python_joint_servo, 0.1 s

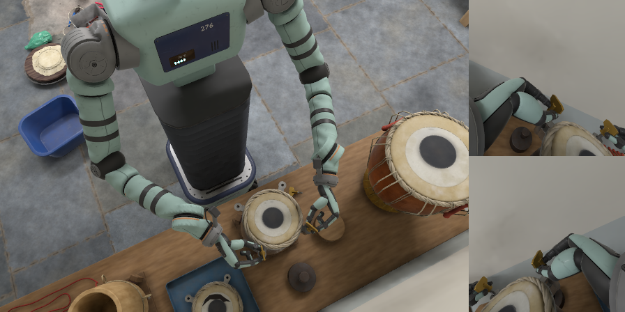R joints 27 23 -26 92 35 -27 93, 581 -63 1004, 34 91 -25, 94 -35 0, 0, tips 13 31 104, 13 51 106, 5 37 55. L joints 25 24 -22 91 49 -27 77, 582 87 1004, 33 -92 -23, -94 -34 0, 1, tips 13 -29 104, 13 -49 106, 5 -37 56. Torso joints 329. Base. Camera 613 -148 1851, -33 15 -93, 44 90 0
right.servo_j([0.469, 0.410, -0.459, 1.600, 0.602, -0.466, 1.616])
right.gripper.move(0.000)
right.move_thumb(0.013, 0.031, 0.104)
right.move_index(0.013, 0.051, 0.106)
right.move_middle(0.005, 0.037, 0.055)
left.servo_j([0.436, 0.416, -0.379, 1.591, 0.848, -0.463, 1.350])
left.gripper.move(0.001)
left.move_thumb(0.013, -0.029, 0.104)
left.move_index(0.013, -0.049, 0.106)
left.move_middle(0.005, -0.037, 0.056)
torso.move(0.329)
base.move(0.000, 0.000, 0.000)

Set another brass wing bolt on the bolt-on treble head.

right.servo_j([0.472, 0.418, -0.473, 1.590, 0.612, -0.447, 1.607])
right.move_thumb(0.014, 0.038, 0.102)
right.move_index(0.014, 0.044, 0.104)
left.servo_j([0.441, 0.430, -0.398, 1.578, 0.868, -0.440, 1.334])
left.gripper.move(0.000)
left.move_thumb(0.014, -0.036, 0.103)
left.move_index(0.014, -0.043, 0.104)
